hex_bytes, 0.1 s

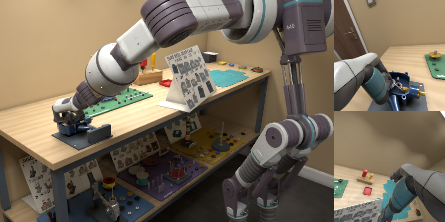R 166 17 1769, 0 100 0, -43 0 90, 119, tips 21 -14 152, 30 130 154, 6 130 155. L -380 530 1165, -8 92 39, 98 13 -11, 0, tips 30 -54 100, 26 -59 153, 8 -55 93. Base. Camera 584, 1 37 93, 100 -3 0

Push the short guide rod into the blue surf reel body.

8008008008008008000008008008008008008008008008008007FD805800800800FFF800800800800800800800800800800800800
